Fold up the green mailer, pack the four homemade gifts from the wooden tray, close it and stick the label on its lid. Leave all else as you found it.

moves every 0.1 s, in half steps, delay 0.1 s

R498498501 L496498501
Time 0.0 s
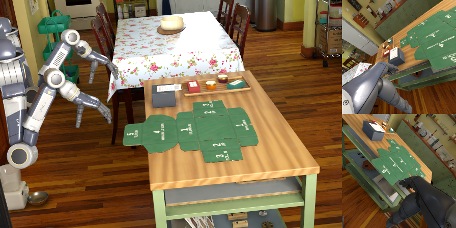C524 R411684657500600500594500534096t515488623i521606624m504606625r487607622l472604602e351694618 L411670742500600500406500466096t515512623i521394624m504394625r487393622l472396602e346672699

B499496502
B496487506
B494479510
L500498492 B495480509
B498490504
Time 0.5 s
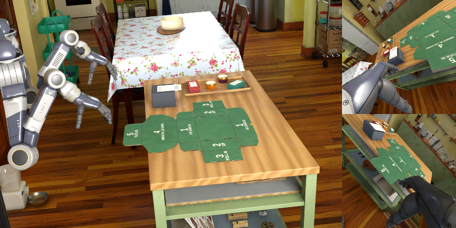C524 R412684654500600500593500536096t515488623i521606624m504606625r487607622l472604602e353694613 L410670739500600500407500464096t515512623i521394624m504394625r487393622l472396602e346672695

B500498501
R496498516 B500500501
B500499501
L495498497 B499497501
B499496502
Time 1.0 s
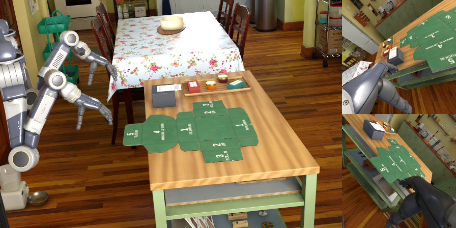C524 R412684653500600500593500537096t515488623i521606624m504606625r487607622l472604602e355694611 L411671738500600500407500463096t515512623i521394624m504394625r487393622l472396602e347672692

B498495502
B498494502
B498493503
B499493504
B498492504
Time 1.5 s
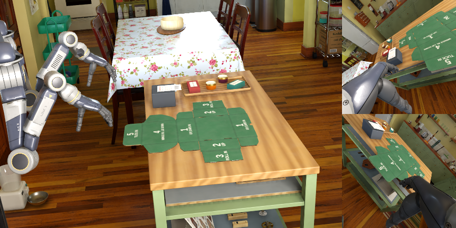C524 R413684650500600500593500537096t515488623i521606624m504606625r487607622l472604602e355694608 L410670735500600500407500463096t515512623i521394624m504394625r487393622l472396602e346672689

B498492504
B498491504
R496498501 B498491504
B497491504
B497490504
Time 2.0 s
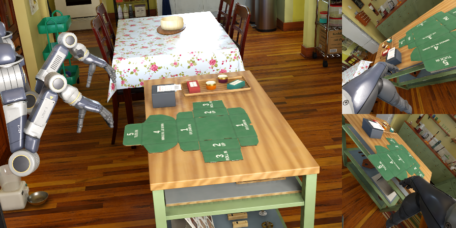C524 R414684646500600500592500539096t515488623i521606624m504606625r487607622l472604602e357694604 L410670731500600500408500461096t515512623i521394624m504394625r487393622l472396602e347672685

B497490505
B497490505
B497490505
B498489505
B498490505
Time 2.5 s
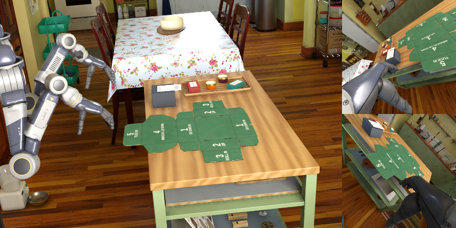C524 R415684642500600500591500540096t515488623i521606624m504606625r487607622l472604602e359694599 L410670727500600500409500460096t515512623i521394624m504394625r487393622l472396602e347672680

B498490504
B497490504
B497490505
B497491505
B498492504
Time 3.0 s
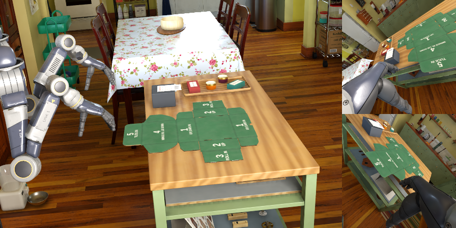C524 R417684639500600500591500542096t515488623i521606624m504606625r487607622l472604602e361694594 L410670723500600500409500458096t515512623i521394624m504394625r487393622l472396602e348672675

B498492503
B498493503
B498493503
B499494503
B499495503
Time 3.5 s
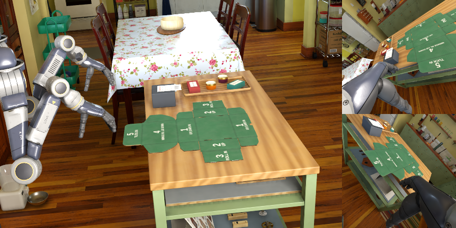C524 R418684636500600500590500543096t515488623i521606624m504606625r487607622l472604602e363694591 L410670720500600500410500457096t515512623i521394624m504394625r487393622l472396602e349672671

B499496502
B499496502
B499497501
hold
hold
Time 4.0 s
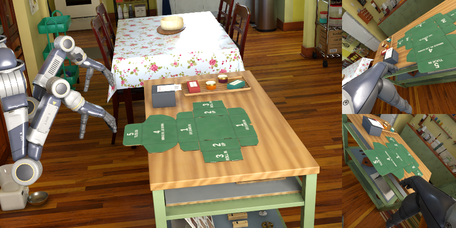C524 R418684635500600500590500544096t515488623i521606624m504606625r487607622l472604602e364694589 L410670719500600500410500456096t515512623i521394624m504394625r487393622l472396602e349672669

hold
hold
hold
hold
hold
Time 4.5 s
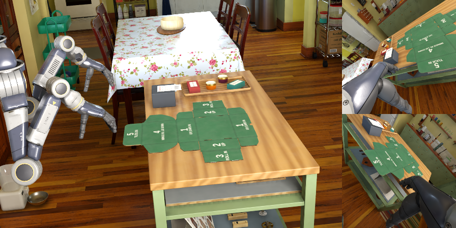C524 R418684635500600500590500544096t515488623i521606624m504606625r487607622l472604602e364694589 L410670719500600500410500456096t515512623i521394624m504394625r487393622l472396602e349672669

hold
hold
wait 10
B503499497
B510495490
B521489480
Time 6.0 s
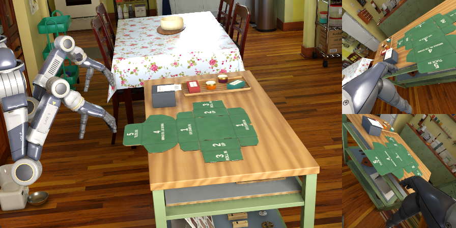C524 R418684634500600500590500543096t515488623i521606624m504606625r487607622l472604602e364694589 L410670719500600500410500457096t515512623i521394624m504394625r487393622l472396602e349672669

B533484469
B542479460
B548475453
B552473449
B553472448
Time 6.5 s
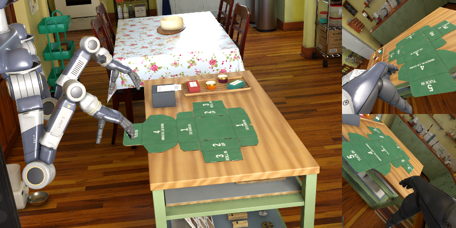C524 R439684618500600500595500530096t515488623i521606624m504606625r487607622l472604602e376694582 L443671703500600500405500470096t515512623i521394624m504394625r487393622l472396602e372672663

B553472448
B550473451
B545476456
B537481463
B528486472
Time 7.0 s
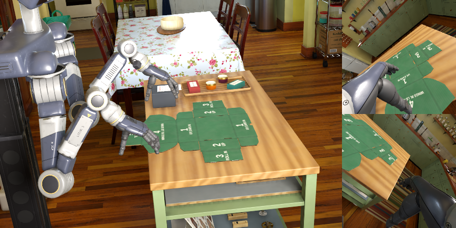C524 R461684592499600500599501512096t515488623i521606624m504606625r487607622l472604602e393694568 L481671675500600500401500488096t515512623i521394624m504394625r487393622l472396602e404672649

B518491482
B507496493
B501493499
B501484501
B502471500
